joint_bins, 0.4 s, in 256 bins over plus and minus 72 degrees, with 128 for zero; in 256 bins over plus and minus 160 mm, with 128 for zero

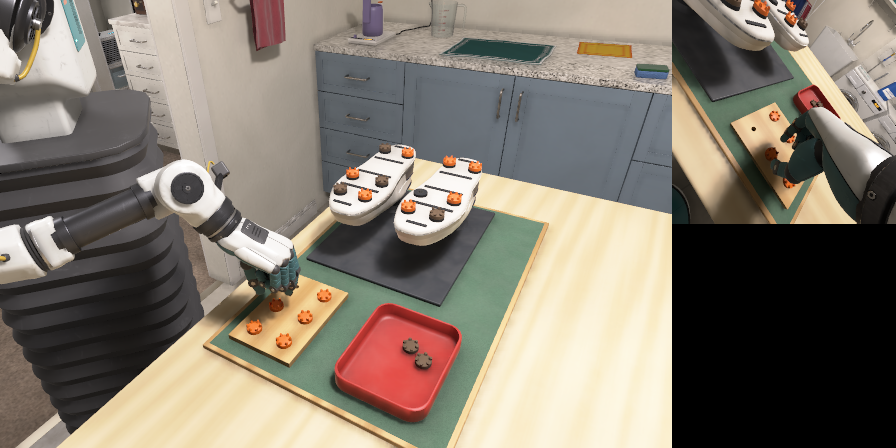R joints -28 27 130 0 -69 41, 307 -335 920, 0 0 -100, 93 -36 0, 18, tips 15 24 124, 15 70 126, 7 43 74, -10 40 66, -21 39 59. Torso joints 453. Base. Camera 258 -942 1445, 21 80 -56, 96 -27 -4

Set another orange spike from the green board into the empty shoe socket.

128 128 128 128 129 128 47 128 128 128 128 128 128 128 128 128 128 128 128 128 128 128 128 128 128 128
